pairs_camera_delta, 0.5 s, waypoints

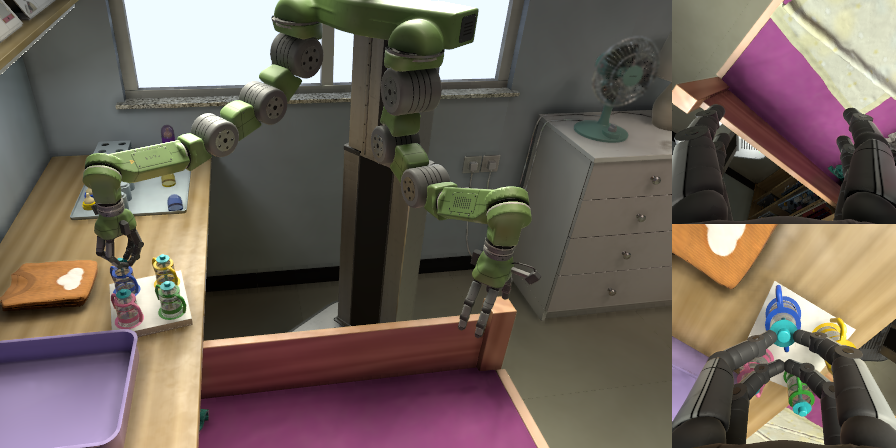R -540 93 1384, -3 84 55, 63 -41 66, 17, tips 19 -15 147, 18 18 147, -18 6 143, -18 -6 143. L 323 183 1180, -3 84 54, -58 43 -69, 126, tips 18 74 147, 18 -74 147, -18 -74 147, -18 74 147. Base. Camera 977, 3 -84 -54

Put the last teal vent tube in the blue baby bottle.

R: position x=-1 y=+12 z=+8 rotation rx=-0.2 ry=-0.1 rz=+0.2 grip=-15 thumb thumb_x=+0 thumb_y=+10 thumb_z=-3 index index_x=+0 index_y=-15 index_z=-6 middle middle_x=+0 middle_y=-4 middle_z=-2 ring ring_x=+0 ring_y=+4 ring_z=-2 | L: position x=+0 y=+0 z=+0 rotation rx=-0.1 ry=+0.0 rz=+0.0 | base forward=+0 left=+0 turn_left=+0.0
